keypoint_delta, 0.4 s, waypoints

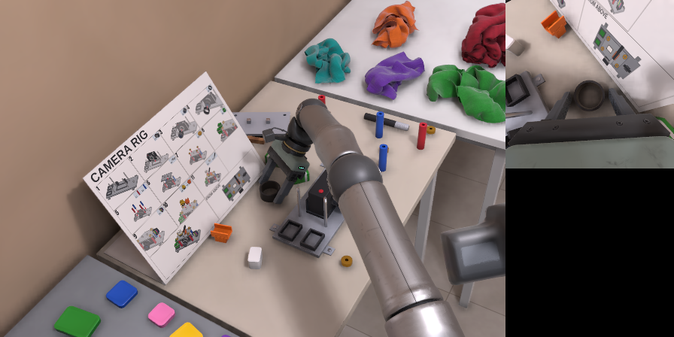R -60 1046 1052, -51 82 -26, -45 0 89, 72. Base. Camera 1063, -7 68 73, 99 10 0

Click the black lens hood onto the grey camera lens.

R499501500488500522512500476 B500500500
